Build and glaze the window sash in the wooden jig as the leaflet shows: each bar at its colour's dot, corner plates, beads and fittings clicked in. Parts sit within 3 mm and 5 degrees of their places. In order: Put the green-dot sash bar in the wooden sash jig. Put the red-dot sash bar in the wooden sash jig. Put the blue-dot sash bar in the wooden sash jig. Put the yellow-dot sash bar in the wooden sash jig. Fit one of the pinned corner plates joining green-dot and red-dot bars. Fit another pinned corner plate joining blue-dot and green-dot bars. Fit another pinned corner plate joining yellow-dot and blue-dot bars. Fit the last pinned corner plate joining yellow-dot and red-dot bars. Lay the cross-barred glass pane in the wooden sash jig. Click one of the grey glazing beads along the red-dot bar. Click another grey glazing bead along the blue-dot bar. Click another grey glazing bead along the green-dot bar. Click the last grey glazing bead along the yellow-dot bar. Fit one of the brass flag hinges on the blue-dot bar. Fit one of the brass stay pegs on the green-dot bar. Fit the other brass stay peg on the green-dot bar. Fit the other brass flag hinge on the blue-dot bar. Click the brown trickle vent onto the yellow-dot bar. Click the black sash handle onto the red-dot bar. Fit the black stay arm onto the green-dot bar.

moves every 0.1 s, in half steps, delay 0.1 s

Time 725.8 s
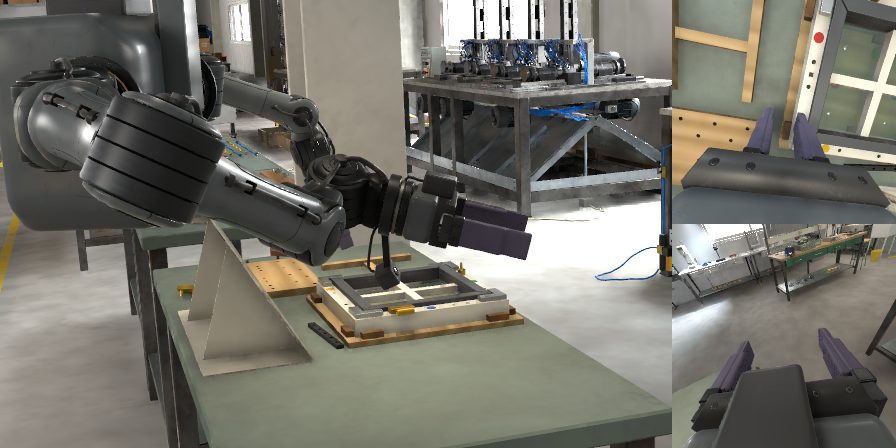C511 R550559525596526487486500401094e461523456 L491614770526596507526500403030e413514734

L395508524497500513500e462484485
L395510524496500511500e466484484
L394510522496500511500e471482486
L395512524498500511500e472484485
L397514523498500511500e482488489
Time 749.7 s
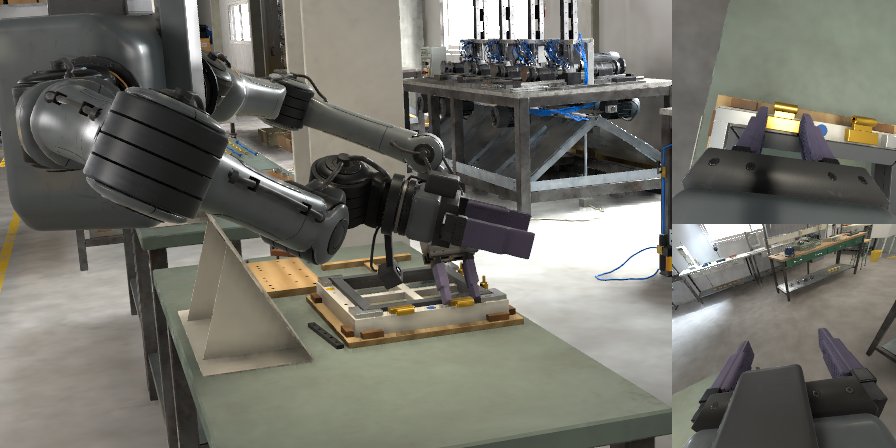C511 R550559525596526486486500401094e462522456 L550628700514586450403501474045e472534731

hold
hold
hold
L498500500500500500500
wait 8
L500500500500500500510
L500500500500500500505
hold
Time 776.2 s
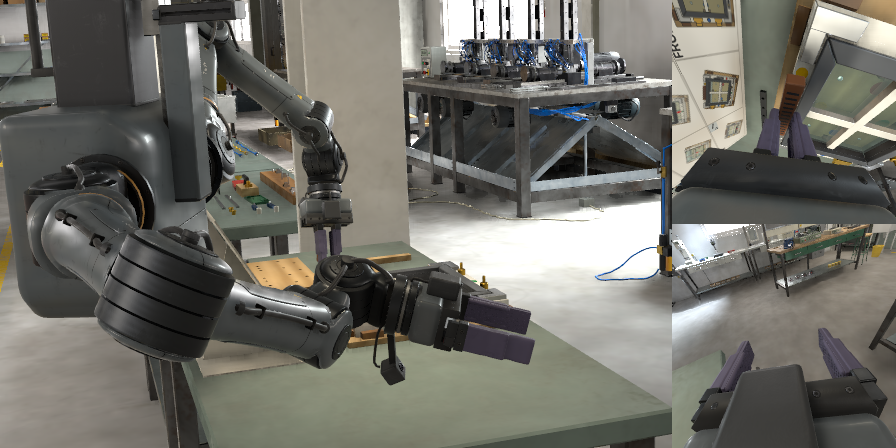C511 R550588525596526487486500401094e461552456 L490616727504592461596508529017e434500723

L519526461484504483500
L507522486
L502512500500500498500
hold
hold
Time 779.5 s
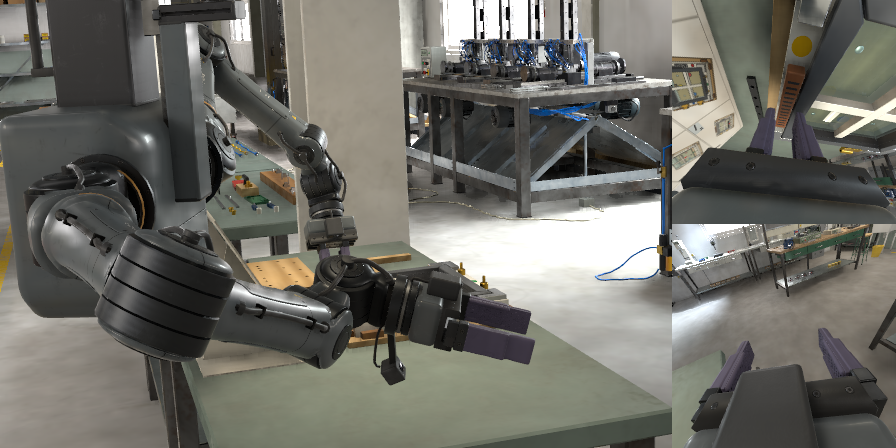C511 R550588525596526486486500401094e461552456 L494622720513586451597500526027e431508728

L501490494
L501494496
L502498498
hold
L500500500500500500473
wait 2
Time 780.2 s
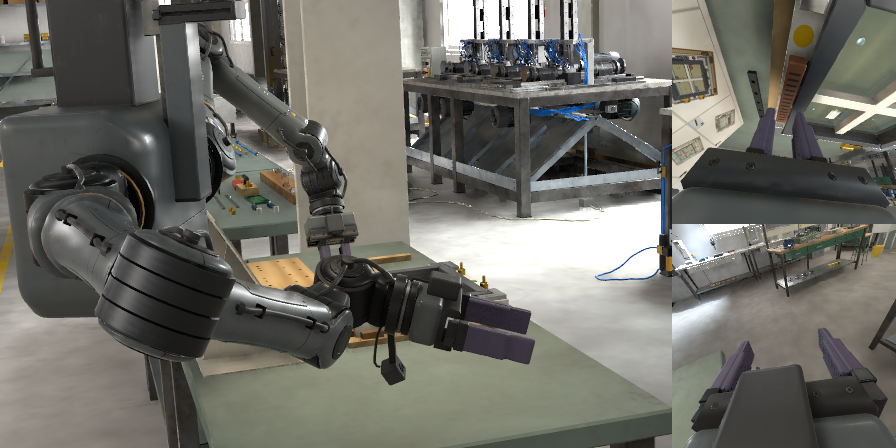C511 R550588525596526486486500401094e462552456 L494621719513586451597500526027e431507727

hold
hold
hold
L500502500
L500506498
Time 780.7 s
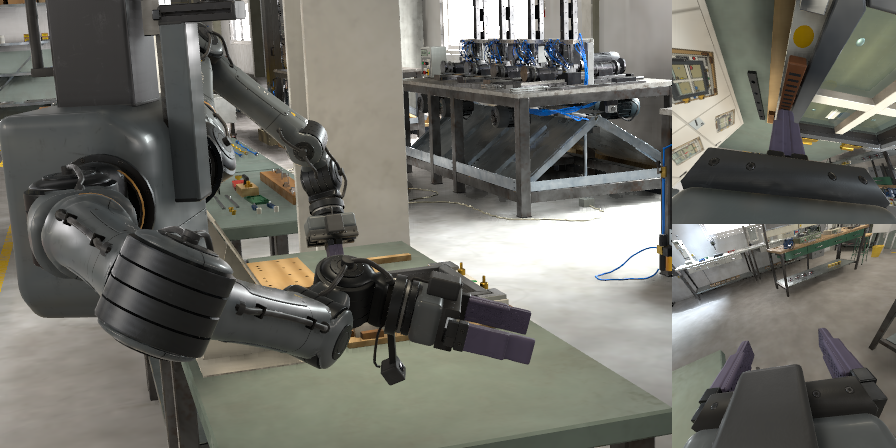C511 R550588525596526486486500401094e462552456 L494621719513586451597500526000e431507727

L500510498
L500512500
L500512500
L500510498
L498510498
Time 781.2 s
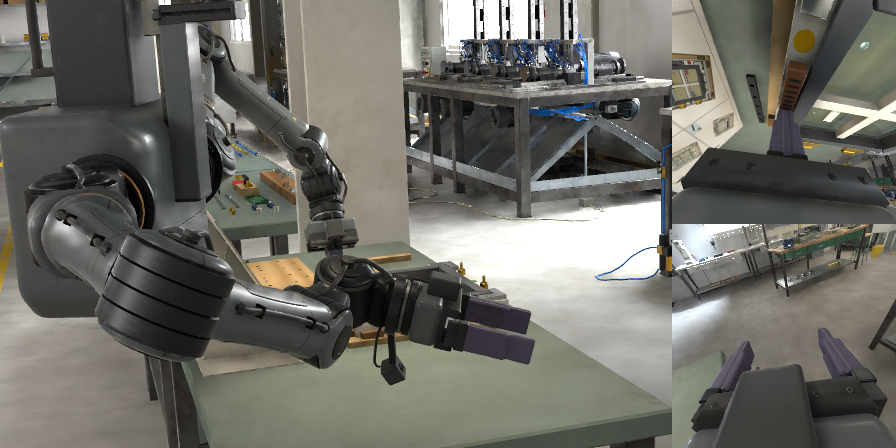C511 R550588525596526486486500401094e462552456 L494624719513586451597500526000e431509728

L498512498
L497518496
L497522496
L495526495
L495528495
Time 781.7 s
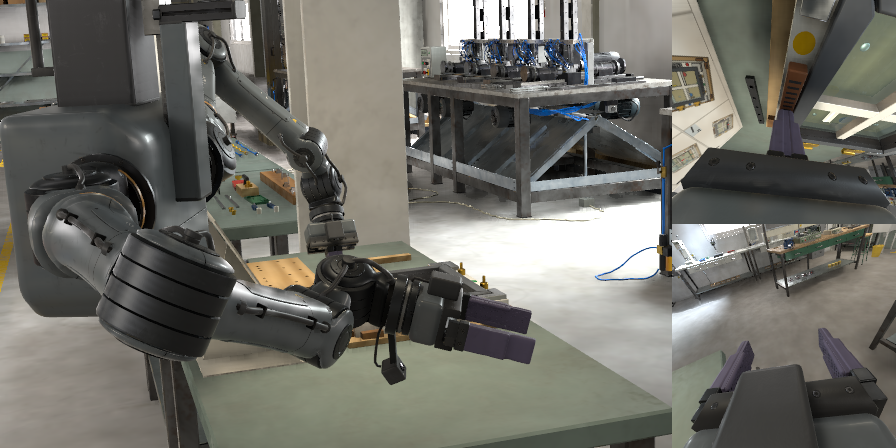C511 R550588526596526487486500401094e462552456 L494624719513586451597500525000e432509729

L500502498
hold
hold
hold
hold
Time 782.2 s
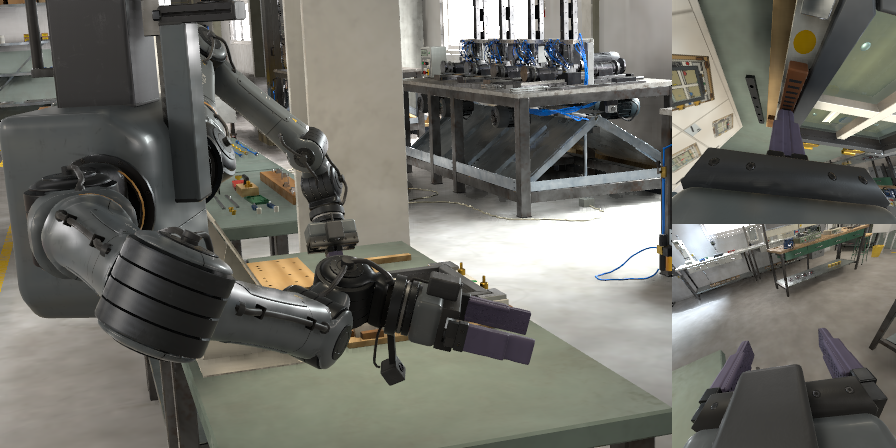C511 R550588525596526486486500401094e461552456 L494624719513586451597500526000e432509729

hold
L498478502
L494458509504502499540
L476464544513506493540
L459484578520510490540
L450496594524512487540
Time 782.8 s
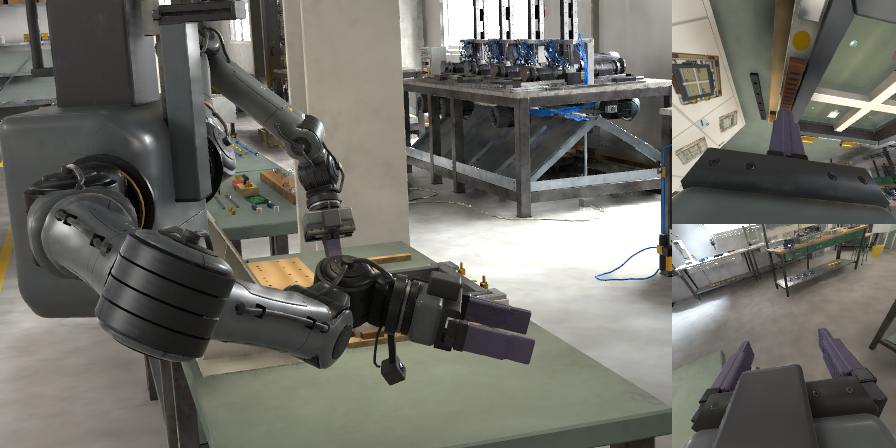C511 R550588525596526486486500401094e461552456 L492618723514588455597497523000e429504725

L450500596526512487540
L450504594526512489540
L450504594527512490540
L450506594527512490529
L450506594527512492500
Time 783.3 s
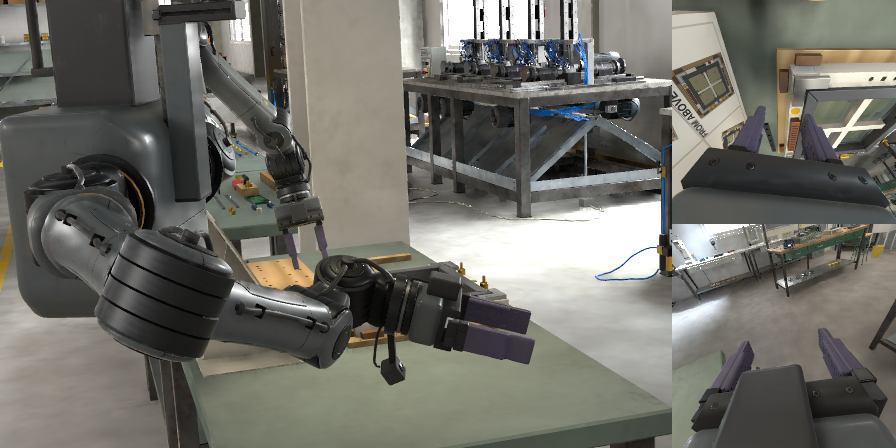C511 R550588525596526487486500401094e461552456 L478618749520595475598482509058e425499721

L450506596527512492500
L452506594527514492500
L456506586525512495500
L462504575524510495500
L472504555518508496500
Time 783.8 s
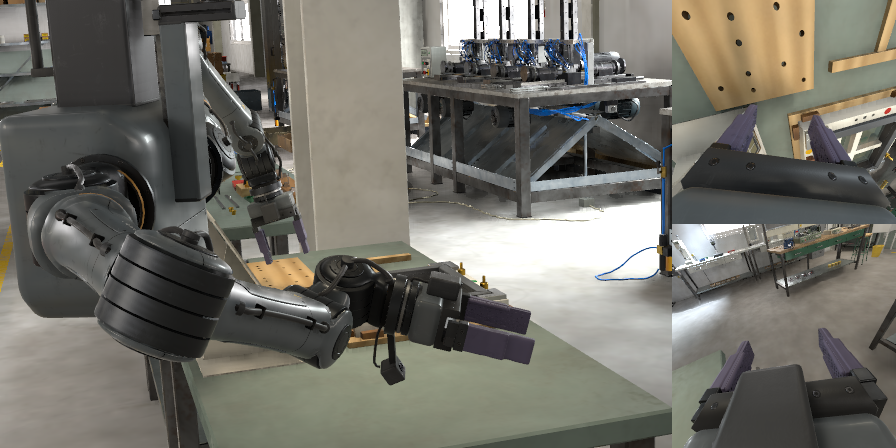C511 R550588525596526487486500401094e461552456 L465620775525597495596475492073e423501722

L481504535512504498500
L489502518
hold
hold
hold
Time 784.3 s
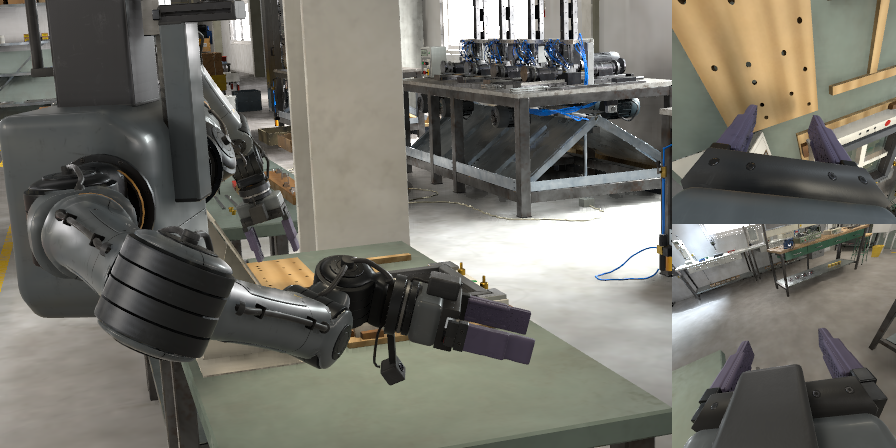C511 R550588525596526486486500401094e461552456 L460620783527596504595474486073e421503723

hold
L502500500
L506500499500502500500 B500500501
L510500498 B500500503
L516500497500502500500 B500500505
L520500496500504500500 B500500508
L526500495 B500500510
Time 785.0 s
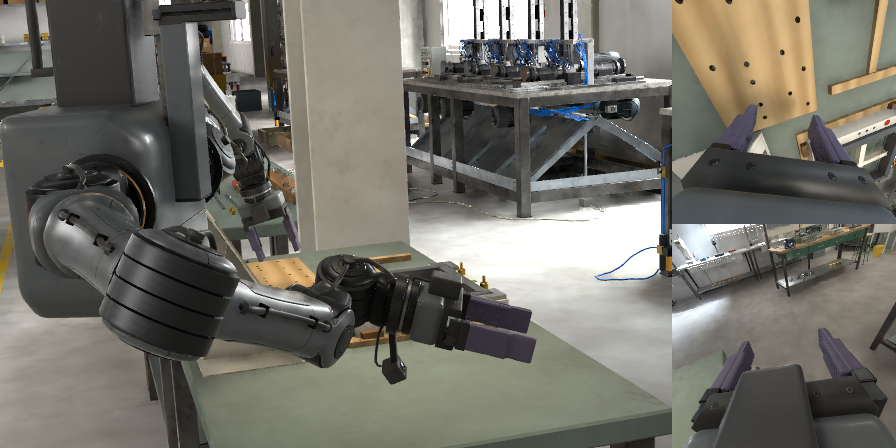C511 R551588527596526488487500401094e464552457 L461620783527596503595474485073e421503723

L531500494500504500500 B500500512
L537502491500506500500 B500500513
L541500491500508500500 B500500515
L545500491500508500500 B500499517
L549500491500506500500 B500499518
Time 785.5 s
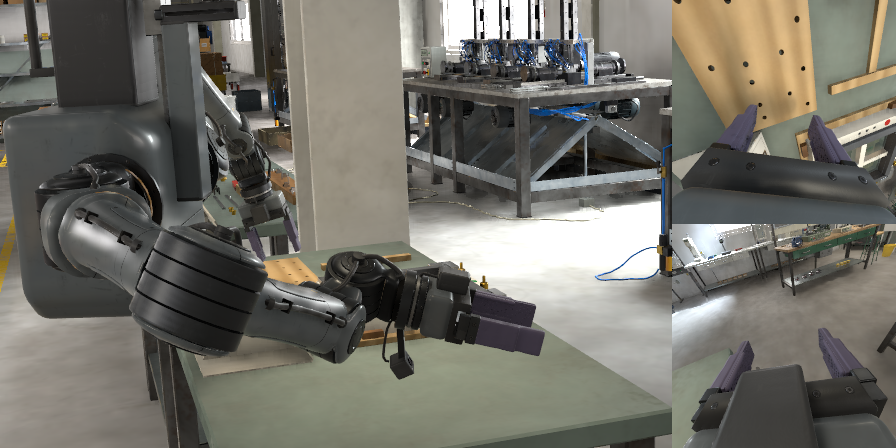C511 R554588533596526492491500400094e469552459 L461620783527596503595474485073e419503724

L553500487500508500500 B500500519
L557500487500508500500 B500500521
L559500490500508500500 B500500522
L559500489500510500500 B500500523
L561500486500510500500 B500500523
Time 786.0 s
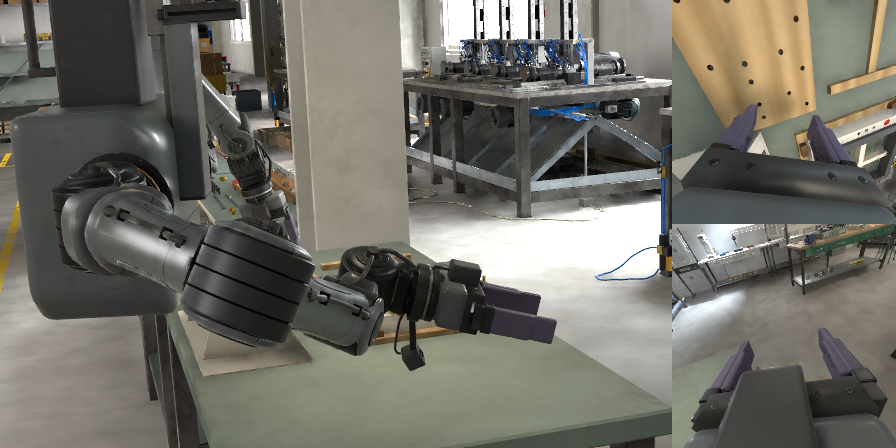C511 R558588543597526499499500400094e479552463 L462620783527596504595474485073e415504726

L563500487500510500500 B500500523
L564500486500510500500 B500500523
L562500485500510500500 B500500523
L562500486500508500500 B500500523
L560500487500508500500 B500499523
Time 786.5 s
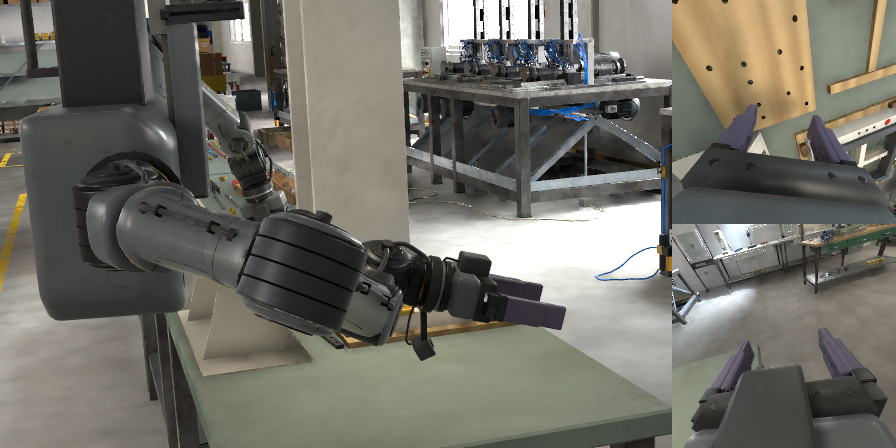C511 R562588555596526508508500400094e491552468 L462620783527596503595474485073e410506728

L558500488500510500500 B500499522
L557500487500510500500 B500500521
L553500488500508500500 B500500520
L549498492500506500500 B500500519
L545500491500506500500 B500500517
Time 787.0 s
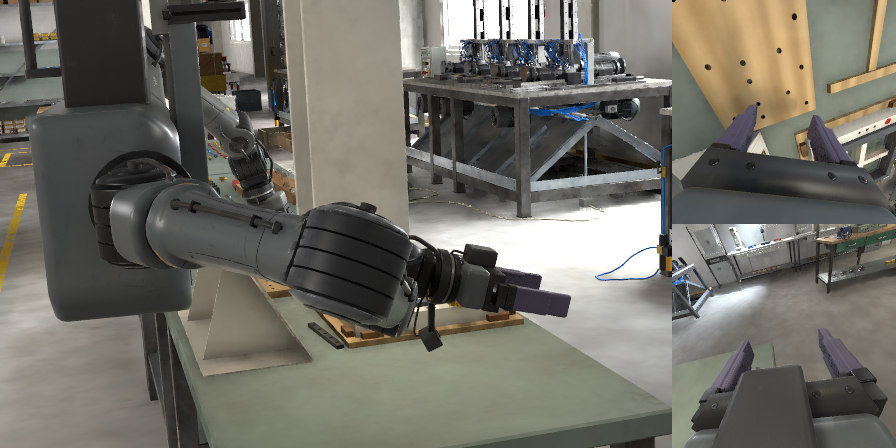C511 R565588567595526516516500401094e501552474 L462620783527596503595474485073e405508729

L542502489500506500500 B500500515
L538500491500506500500 B500500514
L531498494500506500500 B500500512
L527500494 B500500510
L521500495500502500500 B500500508
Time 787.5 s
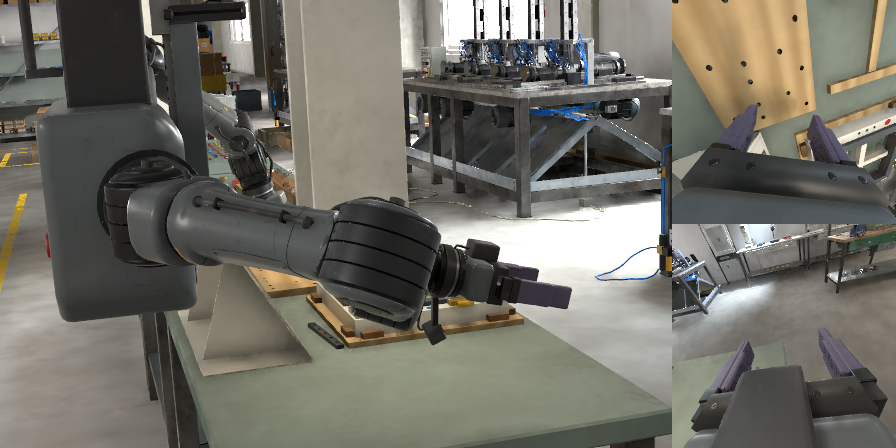C511 R566588575594526521522500402094e508552479 L462620783527596503595474485073e402510730

L515500496500502500500 B500500506
L508500499 B500500504
L504500499
hold
hold
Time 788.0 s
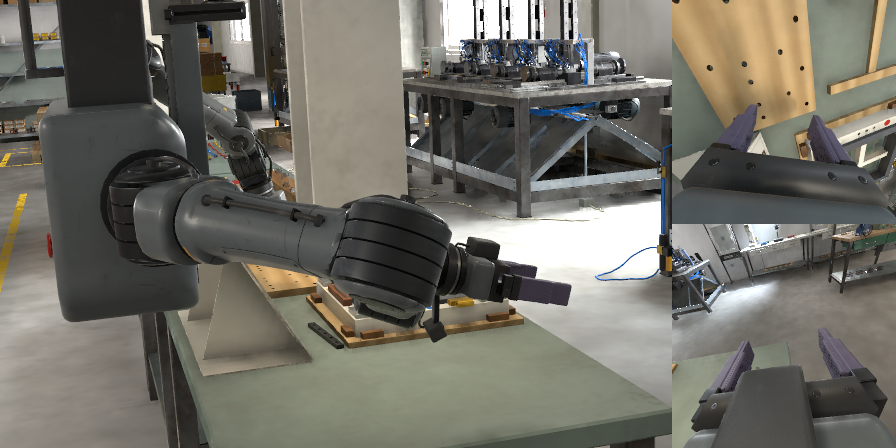C511 R566588578594526523524500403094e510552481 L462620783527596504595474485073e401511731

hold
L484500521506502499500
L469500545513506498500
L457502567519508497500
L453506581525510498500
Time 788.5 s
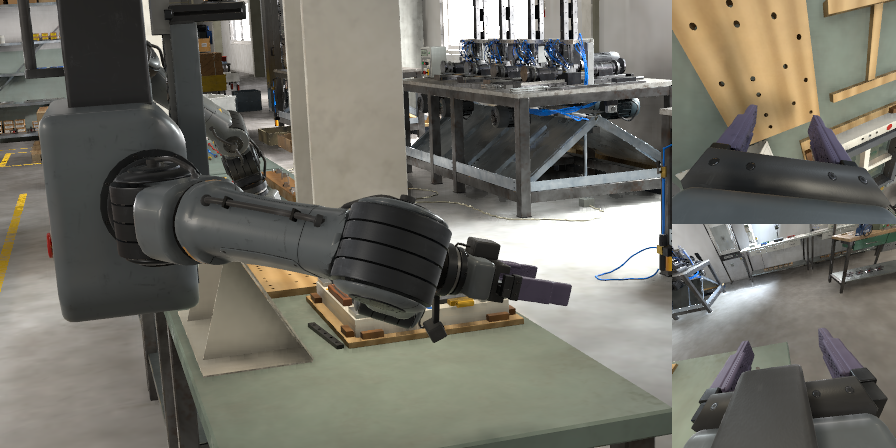C511 R566588578594526523524500403094e510552481 L456621792528595511595475480073e399512731

L452506587527512499500
L453506589527512499500
L453508589527512499500
L451508589528512501500
L451510589528510501500
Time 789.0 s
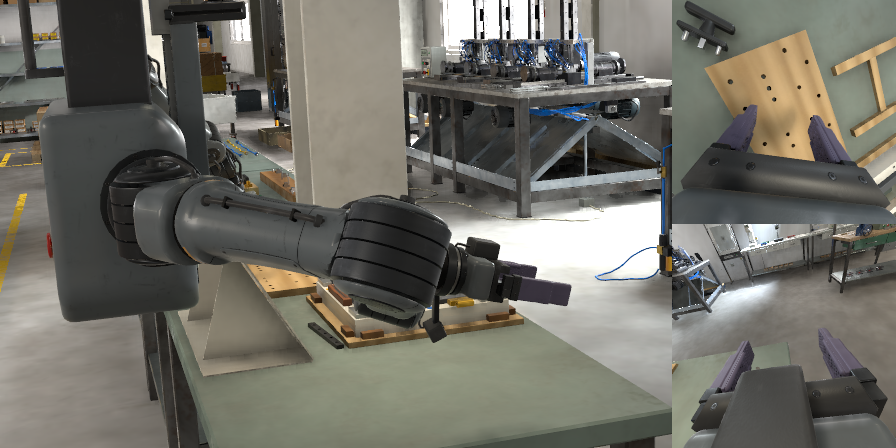C511 R566588578594526523524500403094e510552481 L443623817531590531591481463073e398519733

L453510589528510501500
L453510589528510503500
L454510587528510503500
L457512580526508503500
L463514566522506504500
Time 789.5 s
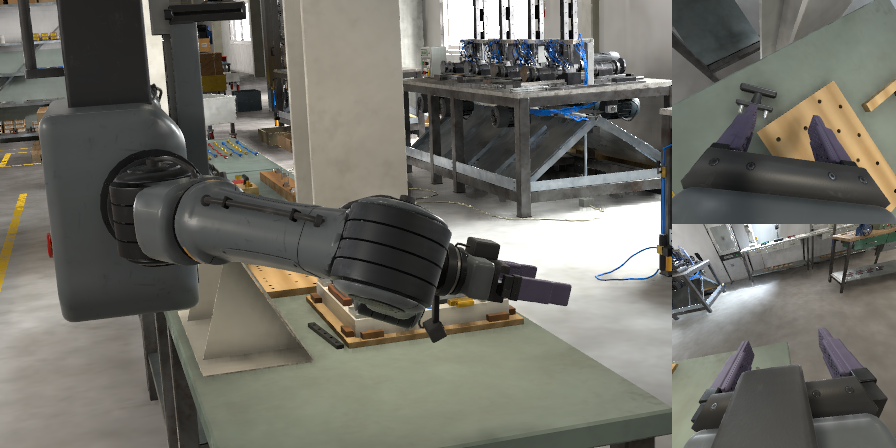C511 R566588578594526523524500403094e510552481 L431625840533581549587494451073e398533738

L473512548516504503500
L484508532512502502500
L493506517
hold
L500500502
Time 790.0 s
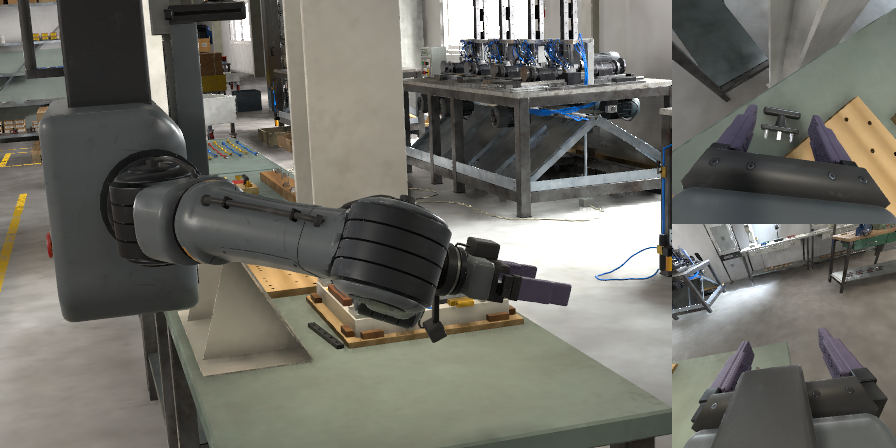C511 R566588578594526523524500403094e510552481 L427627848533577555586500449073e399542739

hold
L500502500
L500518500
L500536500500502500500
L500540498
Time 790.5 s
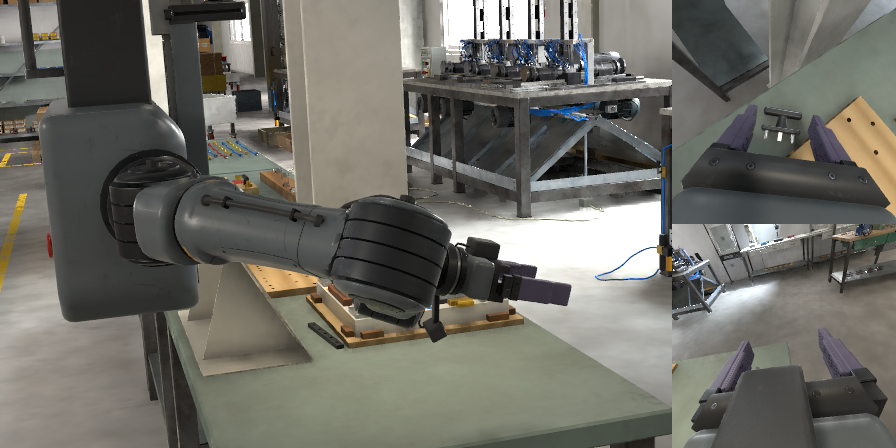C511 R566588578594526523524500403094e510552481 L426630848533577555586500449073e399543739

L500534500
L500524502
L500516500
hold
L500502500
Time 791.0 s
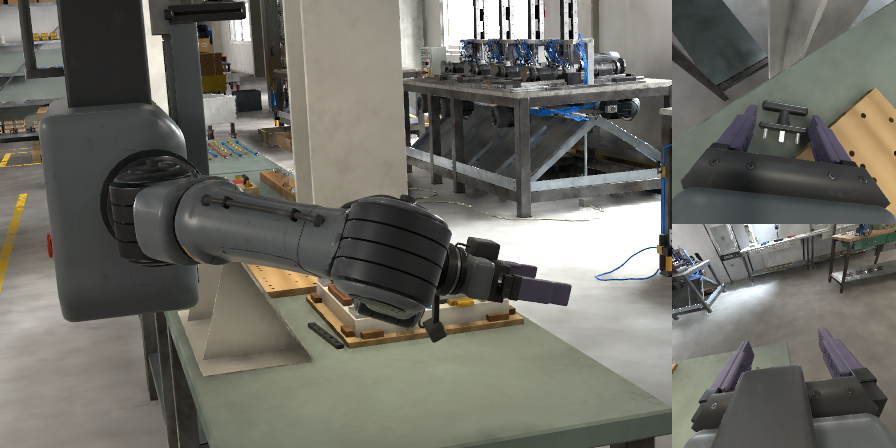C511 R566588578594526523524500403094e510552481 L426637848533577555586500448073e399551739

L500500500500500500460
L500500500500500500460
L500500500500500500460
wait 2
L500500500500500500460
L500496500500500500490
